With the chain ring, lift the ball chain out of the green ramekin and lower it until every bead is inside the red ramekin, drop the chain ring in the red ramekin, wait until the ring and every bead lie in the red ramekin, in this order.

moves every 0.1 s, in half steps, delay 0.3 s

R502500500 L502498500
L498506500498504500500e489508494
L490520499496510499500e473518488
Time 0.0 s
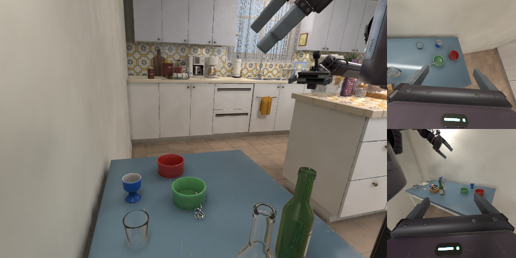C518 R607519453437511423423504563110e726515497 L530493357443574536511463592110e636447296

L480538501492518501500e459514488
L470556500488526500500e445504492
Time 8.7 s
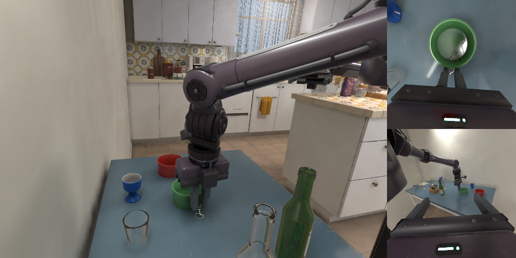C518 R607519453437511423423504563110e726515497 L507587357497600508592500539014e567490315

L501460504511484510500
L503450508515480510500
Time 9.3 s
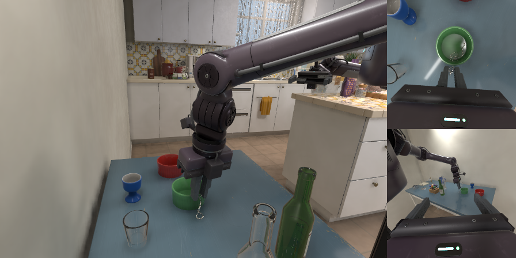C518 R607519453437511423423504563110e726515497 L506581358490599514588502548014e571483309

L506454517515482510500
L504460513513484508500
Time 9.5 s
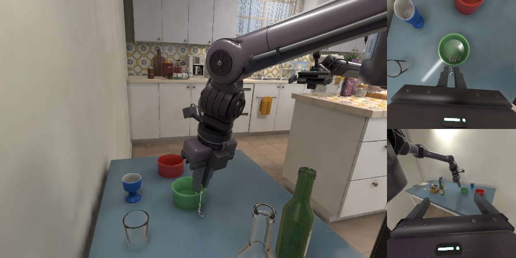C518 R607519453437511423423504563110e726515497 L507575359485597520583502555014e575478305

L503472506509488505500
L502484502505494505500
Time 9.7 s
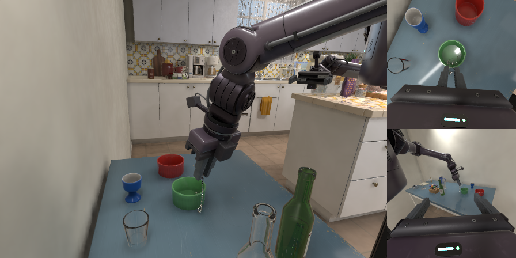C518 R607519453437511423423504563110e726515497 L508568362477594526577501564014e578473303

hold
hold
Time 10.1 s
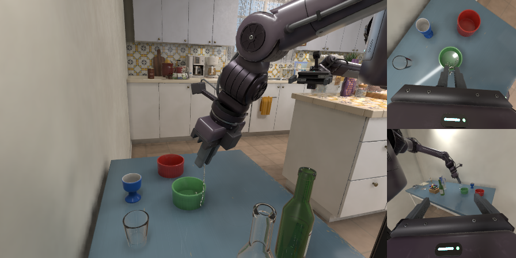C518 R607519453437511423423504563110e726515497 L508562364471591529571500571014e581467301

hold
hold
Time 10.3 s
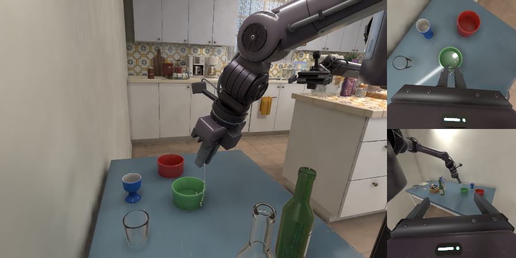C518 R607519453437511423423504563110e726515497 L508562364470591530571500571014e582467301

hold
hold
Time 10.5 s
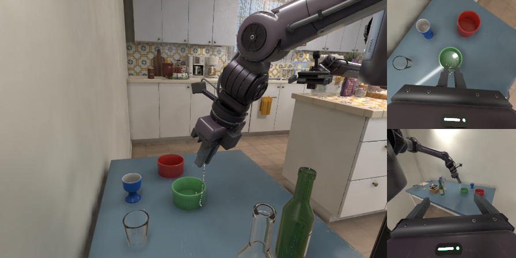C518 R607519453437511423423504563110e726515497 L508562364470591530571500571014e582467301

L502496498
L502492498
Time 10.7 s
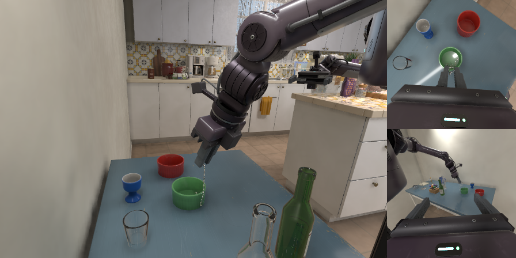C518 R607519453437511423423504563110e726515497 L508561364470591530571500571014e582467301

L504488501
L504486501
L502484500
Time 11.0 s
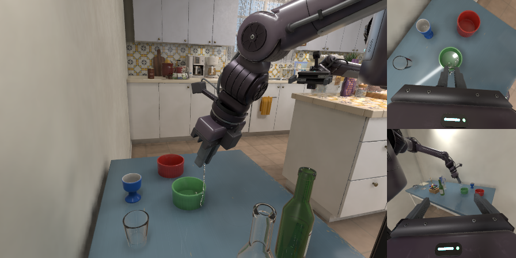C518 R607519453437511423423504563110e726515497 L508561364470591530571500571014e582467301

L502484502
L502484502
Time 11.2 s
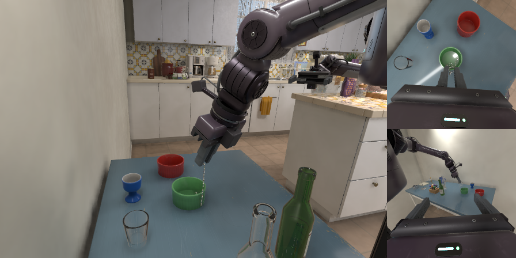C518 R607519453437511423423504563110e726515497 L508560364470591530571500571014e582466300

L502486500
L504486501
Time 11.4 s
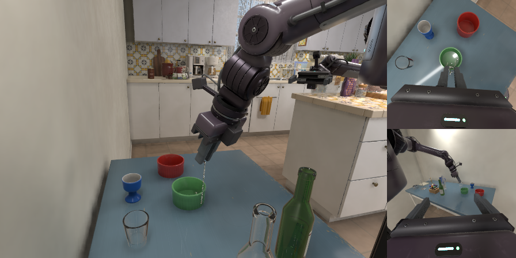C518 R607519453437511423423504563110e726515497 L508559364470591530571500571014e582465300

L504486501
L502490500
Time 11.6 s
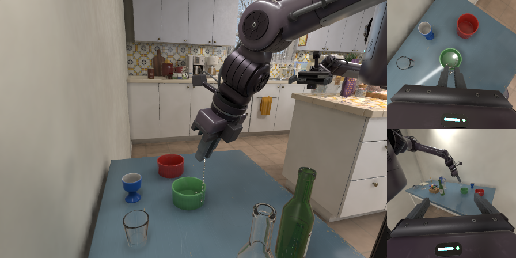C518 R607519453437511423423504563110e726515497 L508557364470591530571500571014e583465300

L502494500
L502496500
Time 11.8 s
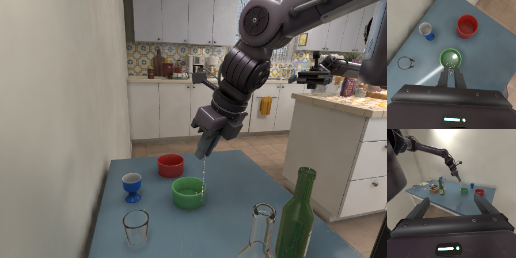C518 R607519453437511423423504563110e726515497 L508556364470591530571500571014e583465300

hold
hold
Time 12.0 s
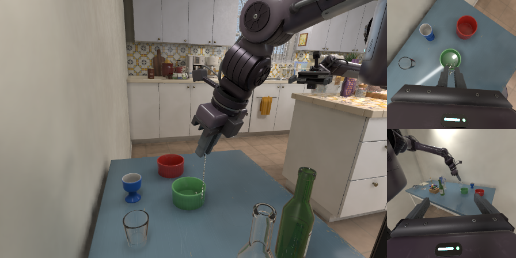C518 R607519453437511423423504563110e726515497 L508555364470591530571500571014e583464300

hold
hold
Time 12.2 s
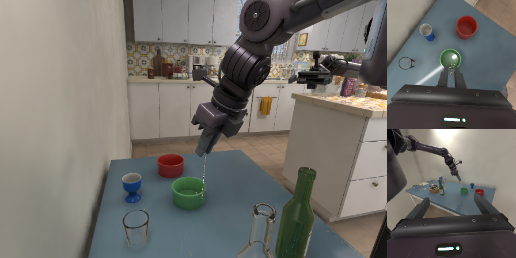C518 R607519453437511423423504563110e726515497 L508555364470591530571500571014e583464300

L502494500
L502490500
L504488501
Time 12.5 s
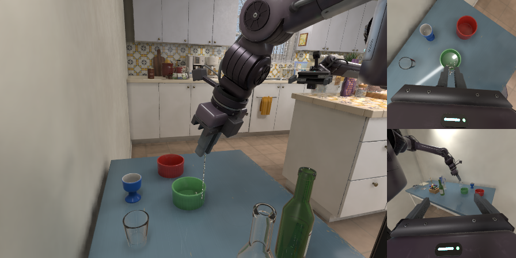C518 R607519453437511423423504563110e726515497 L508555364470591530571500571014e583464300

L504486501
L502482500
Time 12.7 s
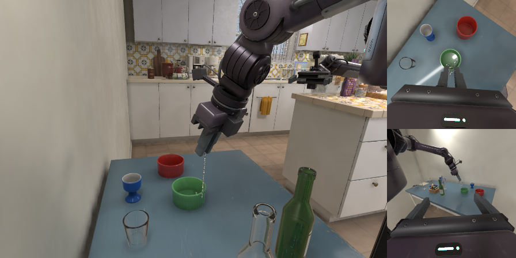C518 R607519453437511423423504563110e726515497 L508554364470591530571500571014e583464300

L502482500
L504484501
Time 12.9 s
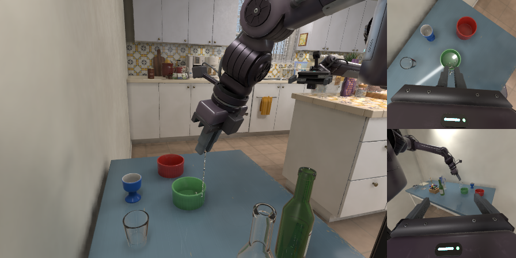C518 R607519453437511423423504563110e726515497 L508553364470591530571500571014e584464300

L504486501
L502486502
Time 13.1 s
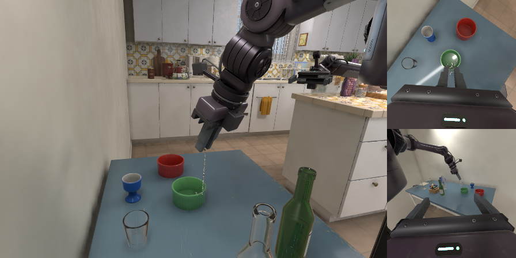C518 R607519453437511423423504563110e726515497 L508551364470591530571500571014e584463300

L502486502
L502488500
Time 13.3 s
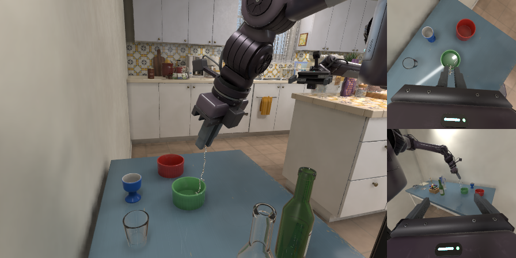C518 R607519453437511423423504563110e726515497 L508550364470591530571500571014e584463299

L502492498
hold
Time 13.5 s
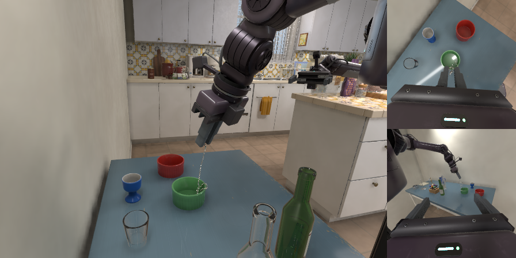C518 R607519453437511423423504563110e726515497 L508548364470591530571500571014e585462299

hold
L504498501
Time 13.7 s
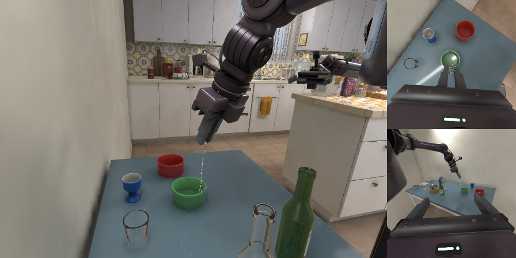C518 R607519453437511423423504563110e726515497 L508548364470591530571500571014e585462299

hold
hold
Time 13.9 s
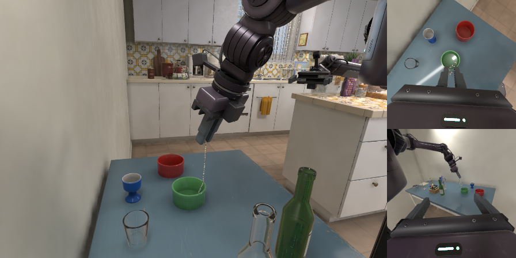C518 R607519453437511423423504563110e726515497 L508547364470591530571500571014e585462299

hold
hold
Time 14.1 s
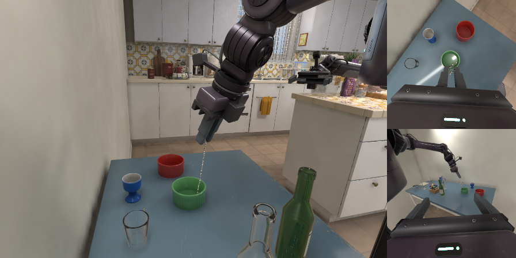C518 R607519453437511423423504563110e726515497 L508547364470591530571500571014e585462299

hold
hold
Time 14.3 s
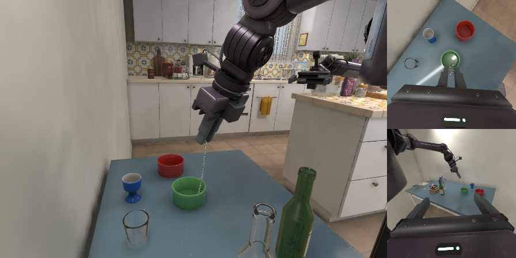C518 R607519453437511423423504563110e726515497 L508547364470591530571500571014e585462299

hold
hold
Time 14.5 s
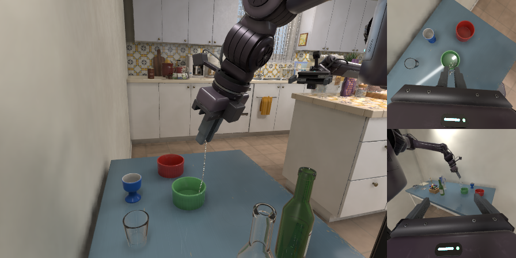C518 R607519453437511423423504563110e726515497 L508547364470591530571500571014e585462299

hold
hold
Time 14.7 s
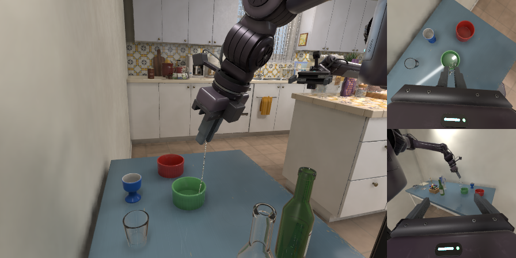C518 R607519453437511423423504563110e726515497 L508547364470591530571500571014e585462299

hold
hold
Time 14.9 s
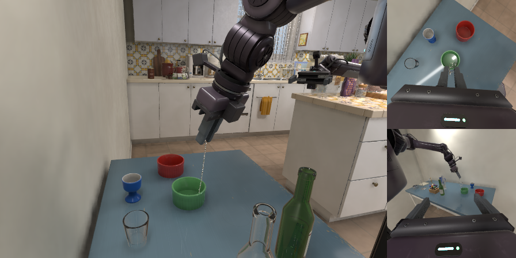C518 R607519453437511423423504563110e726515497 L508547364470591530571500571014e585462299

hold
hold
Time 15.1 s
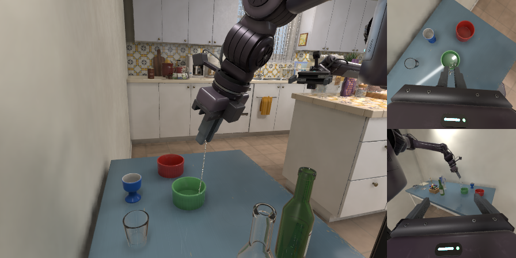C518 R607519453437511423423504563110e726515497 L508547364470591530571500571014e585462299

hold
L497490506502496502500
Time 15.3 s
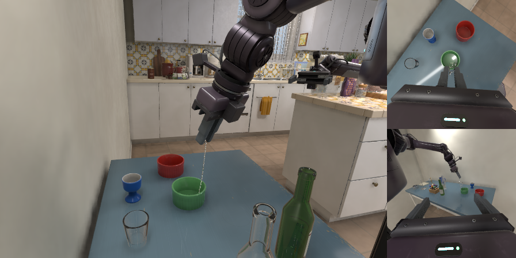C518 R607519453437511423423504563110e726515497 L508547364470591530571500571014e585462299

L492480513503494505500
L485466522505492507500
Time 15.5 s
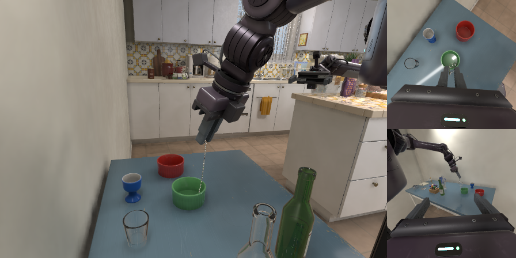C518 R607519453437511423423504563110e726515497 L508547364470591530571500571014e585462299

L480450528507488509500
L483438524509484511500
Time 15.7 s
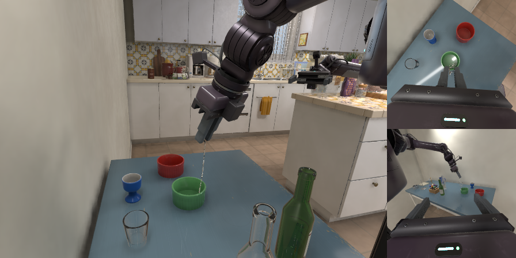C518 R607519453437511423423504563110e726515497 L507546365469590530570500572014e585462299

L490430517508484513500
L497426508510484514500
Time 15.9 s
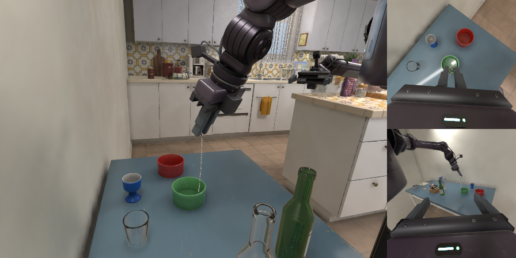C518 R607519453437511423423504563110e726515497 L505543367466589531568500574014e585462299

L499426504511484512500
L500424502509484511500e523488491
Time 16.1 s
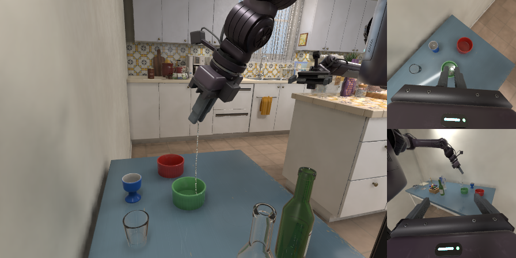C518 R607519453437511423423504563110e726515497 L503537369461586531563501577014e585462299

L502426500509486511500e523492493
L502426500505492507500
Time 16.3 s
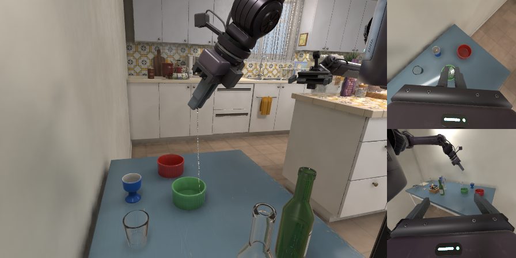C518 R607519453437511423423504563110e726515497 L502527370453582532557501582014e588459298

L502428500
L502428500
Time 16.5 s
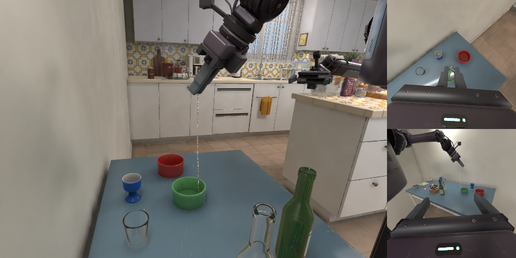C518 R607519453437511423423504563110e726515497 L502520370449580532553500585014e591457297

L502432500
L502442500
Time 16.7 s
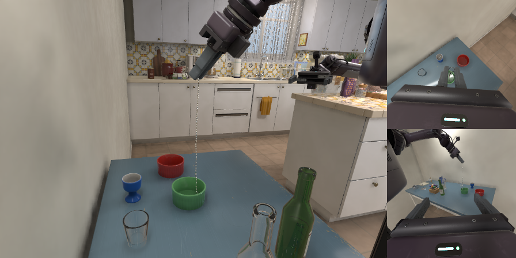C518 R607519453437511423423504563110e726515497 L502510370445577531550500587014e593456297

L504452501
L504468501
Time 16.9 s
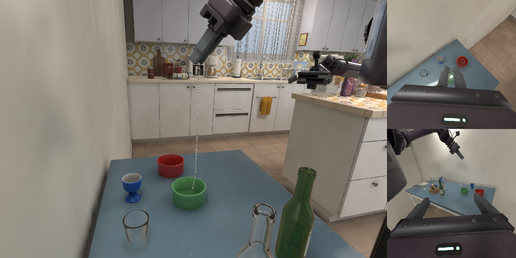C518 R607519453437511423423504563110e726515497 L502504370445577531550500587014e593457297

L502480500
L502490500
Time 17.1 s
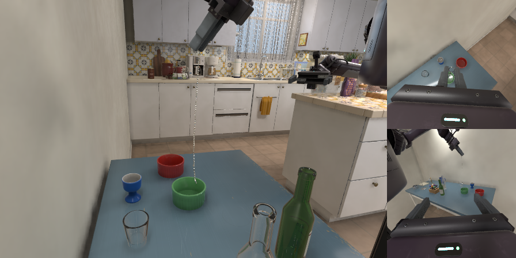C518 R607519453437511423423504563110e726515497 L502496370445578532550500587014e591458297

hold
hold
